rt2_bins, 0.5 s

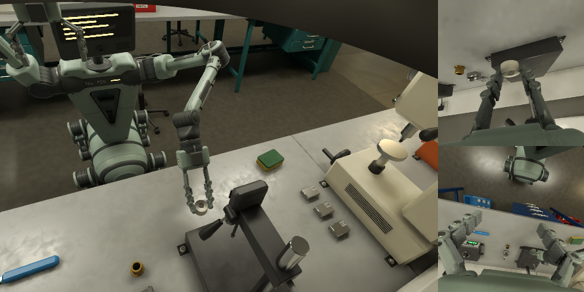R 392 -109 370, 0 0 -100, 0 100 0, 116. L 766 162 101, 70 -5 -71, 7 100 0, 37. Camera 1101 -35 736, -59 39 -71, 43 89 13

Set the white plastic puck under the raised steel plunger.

0 128 128 128 128 128 128 0 178 158 124 127 128 136 195
